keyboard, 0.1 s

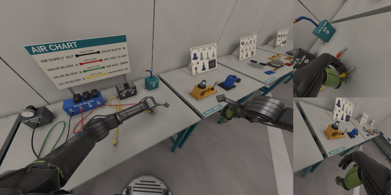R 395 426 283, 0 100 1, 55 -1 84, 28, tips 15 25 124, 24 68 125, 6 68 125, -10 40 66, -21 39 60. L 40 613 470, -1 100 -3, -7 -3 -100, 12, tips 15 -34 125, 24 -61 125, 6 -59 126, -10 -40 66, -21 -39 59. Base. Camera 629, 0 70 71, 100 0 0

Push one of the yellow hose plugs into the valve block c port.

L> r1 x2 thumb 0 -4 0 middle 0 2 0
